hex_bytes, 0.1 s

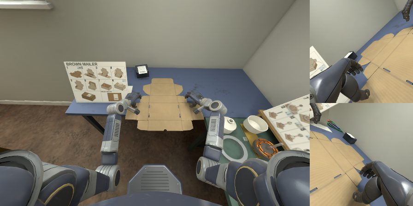R 250 602 472, -14 93 35, -36 -37 86, 56, tips 15 11 125, 21 82 125, 4 82 125, -12 83 122, -27 85 109. L -125 601 466, 14 93 35, -33 38 -87, 56, tips 14 -11 124, 21 -82 126, 4 -82 125, -12 -83 122, -28 -85 109. Base. Head 0 53. Camera 1433, 0 80 61, 100 0 0

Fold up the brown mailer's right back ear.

8008008008008008006A280080080080080080080080080080080080080080080080B8027FE7FA80780D6978008008008008008008007F4800800800800800800800800800800800800
